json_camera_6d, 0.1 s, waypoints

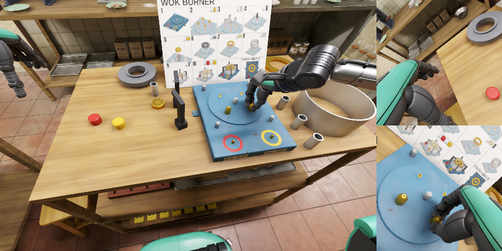R 206 -66 524, -3 64 77, -19 -76 62, 8, tips 15 33 125, 23 56 126, 5 58 125, -10 43 56, -22 42 51. L -380 -118 390, -2 62 78, 18 77 -61, 96, tips 15 12 123, 21 -106 124, 4 -106 125, -13 -107 122, -28 -104 102. Base. Head -10 42. Camera 420, 3 -62 -78
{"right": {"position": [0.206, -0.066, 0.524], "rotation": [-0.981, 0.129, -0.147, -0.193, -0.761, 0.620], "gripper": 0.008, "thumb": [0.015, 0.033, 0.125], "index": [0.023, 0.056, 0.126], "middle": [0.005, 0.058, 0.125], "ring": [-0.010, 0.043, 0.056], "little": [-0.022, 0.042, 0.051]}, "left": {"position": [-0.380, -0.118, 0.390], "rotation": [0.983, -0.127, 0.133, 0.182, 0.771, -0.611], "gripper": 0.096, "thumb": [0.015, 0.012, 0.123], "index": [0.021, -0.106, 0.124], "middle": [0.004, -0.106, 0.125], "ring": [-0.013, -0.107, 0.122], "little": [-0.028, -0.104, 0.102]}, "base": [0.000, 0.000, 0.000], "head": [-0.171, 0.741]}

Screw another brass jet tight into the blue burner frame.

{"right": {"position": [0.208, -0.066, 0.526], "rotation": [-0.961, -0.229, 0.152, 0.273, -0.738, 0.617], "gripper": 0.000, "thumb": [0.017, 0.059, 0.115], "index": [0.020, 0.040, 0.119], "middle": [0.006, 0.048, 0.120], "ring": [-0.010, 0.043, 0.056], "little": [-0.021, 0.042, 0.051]}, "left": {"position": [-0.379, -0.119, 0.391], "rotation": [0.986, -0.114, 0.126, 0.167, 0.772, -0.613], "gripper": 0.096, "thumb": [0.015, 0.012, 0.123], "index": [0.021, -0.106, 0.124], "middle": [0.004, -0.106, 0.125], "ring": [-0.013, -0.107, 0.122], "little": [-0.028, -0.104, 0.102]}, "base": [0.000, -0.001, -0.001], "head": [-0.171, 0.741]}
